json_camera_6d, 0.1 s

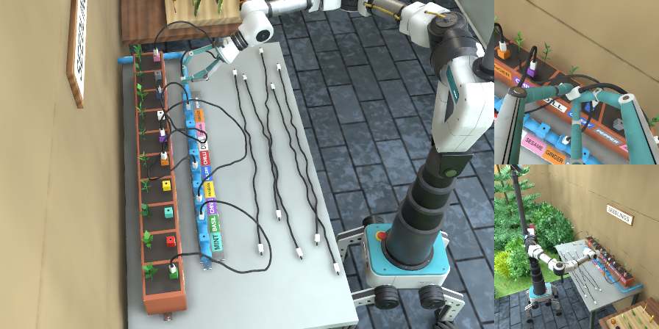R -207 -275 1826, -83 52 18, -30 -70 65, 9, tips 0 -13 198, -4 8 194, -10 5 198. Base. Camera 2294, 0 -62 -78
{"arm": {"position": [-0.207, -0.275, 1.826], "rotation": [-0.462, -0.488, -0.740, -0.298, -0.701, 0.648], "gripper": 0.009, "thumb": [0.000, -0.013, 0.198], "index": [-0.004, 0.008, 0.194], "middle": [-0.010, 0.005, 0.198]}, "base": [0.000, 0.000, 0.000]}

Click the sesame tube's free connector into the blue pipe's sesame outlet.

{"arm": {"position": [-0.199, -0.228, 1.868], "rotation": [-0.352, -0.422, -0.835, -0.357, -0.764, 0.537], "gripper": 0.022, "thumb": [0.000, 0.011, 0.189], "index": [-0.017, -0.010, 0.186], "middle": [0.020, -0.009, 0.183]}, "base": [0.000, 0.000, 0.000]}
